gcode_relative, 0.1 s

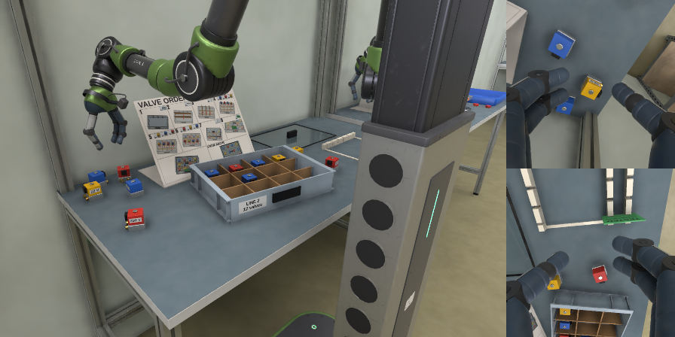R 288 -515 245, 0 0 -100, -100 0 0, 44, tips 0 -31 146, 12 30 147, -12 30 147. L 570 357 199, 0 0 -100, -35 94 0, 42, tips 0 30 145, 12 -29 146, -12 -29 147. Base. Camera -347 671 512, 66 -63 -41, -69 -73 1

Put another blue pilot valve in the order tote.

T1 G91 G1 X-0.1 Y-1.2 Z-0.6 A0.0 B0.0 C0.0 S43.2
T2 G91 G1 X0.0 Y-1.1 Z0.4 A0.0 B0.0 C0.0 S42.5
M100 (base) 5.8 -19.1 0.0
